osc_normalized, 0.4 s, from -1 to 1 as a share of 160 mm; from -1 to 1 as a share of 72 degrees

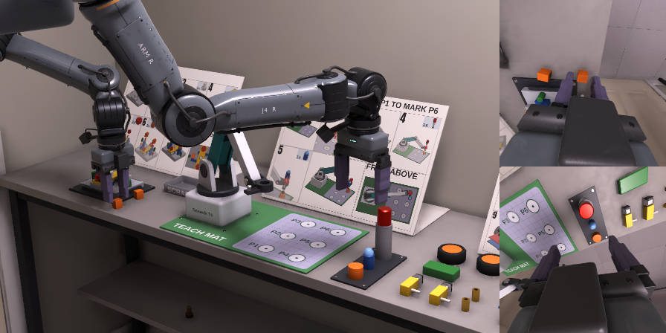R 538 -385 163, 0 0 -100, 0 -100 0, 94. L 327 230 35, 0 0 -100, -100 -9 0, 36. Base. Camera -559 -1399 732, 59 74 -33, 77 -63 -3

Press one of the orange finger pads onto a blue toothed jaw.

[0.000, 0.000, 0.000, 0.000, 0.000, 0.000, -1.00, 0.002, 0.000, -0.101, 0.000, 0.000, 0.000, 0.24, 0.000, 0.000, 0.000]
